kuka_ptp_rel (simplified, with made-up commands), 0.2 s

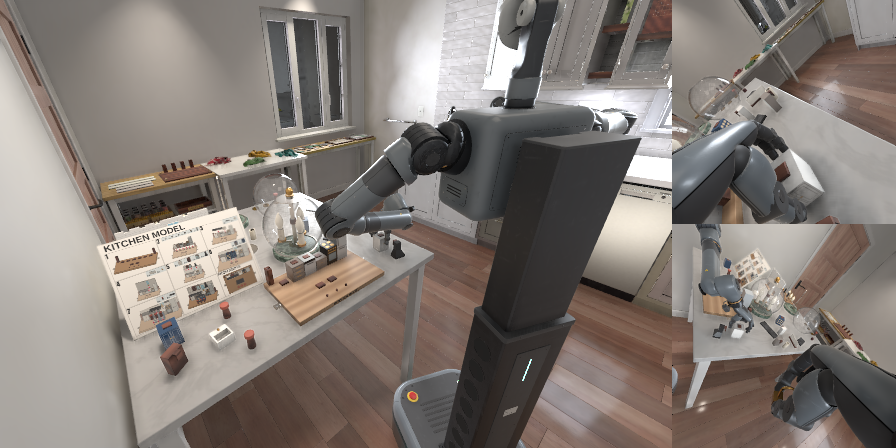R joints 28 84 -18 119 107 -66 -28, 512 -251 1205, 1 0 -100, 42 91 0, 1, tips 17 34 124, 25 59 125, 6 45 64, -14 43 56. L joints 15 52 -65 117 -4 -73 93, 454 163 915, 0 0 -100, -97 -26 -1, 69, tips 17 -4 124, 27 -89 125, 6 -89 124, -13 -40 66. Torso joints 829. Base. Camera -527 587 1524, 87 -20 -45, -25 -97 -5

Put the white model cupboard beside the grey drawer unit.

R: PTP_REL {A1 0.00, A2 -0.04, A3 -0.02, A4 -0.11, A5 0.02, A6 -0.03, A7 -0.09}
R: GRIP(0.1)
L: PTP_REL {A1 0.02, A2 -0.09, A3 -0.05, A4 -0.05, A5 -0.03, A6 -0.06, A7 0.00}
L: GRIP(63.5)
L: SET_thumb({thumb_x 0.1, thumb_y -3.1, thumb_z 0.0})
L: SET_index({index_x 0.3, index_y 3.2, index_z 0.0})
L: SET_middle({middle_x 0.0, middle_y 3.7, middle_z 0.0})
